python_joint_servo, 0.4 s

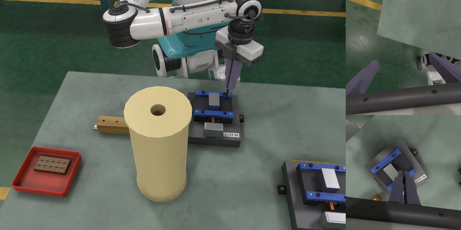R joints 94 31 -83 110 96 -97 -31, 401 -96 172, 0 0 -100, 94 34 0, 4. L joints -19 124 33 103 123 -91 29, 398 362 294, 0 0 -100, 0 -100 0, 128. Torso joints 285. Base. Camera 952 -484 790, -61 22 -76, 34 94 0
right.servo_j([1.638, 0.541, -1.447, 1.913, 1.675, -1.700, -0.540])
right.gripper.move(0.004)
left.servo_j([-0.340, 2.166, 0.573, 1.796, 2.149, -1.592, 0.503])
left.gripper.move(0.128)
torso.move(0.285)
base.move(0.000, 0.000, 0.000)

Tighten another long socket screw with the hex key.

right.servo_j([1.614, 0.507, -1.446, 2.053, 1.678, -1.681, -0.918])
right.gripper.move(0.000)
left.servo_j([-0.342, 2.163, 0.570, 1.803, 2.145, -1.586, 0.507])
torso.move(0.288)
